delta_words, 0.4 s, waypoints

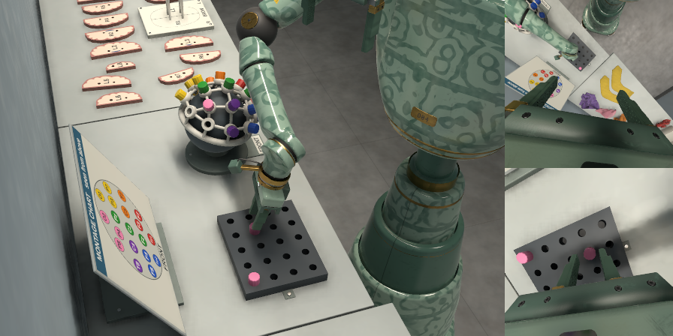R 31 1086 983, -25 97 -3, -13 -1 99, 37. L 150 547 910, 0 100 0, 74 0 -67, 110. Base. Camera 1959, 1 69 73, 100 -2 0

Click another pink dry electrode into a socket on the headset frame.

R left 1 down 29 near 1 B500500500
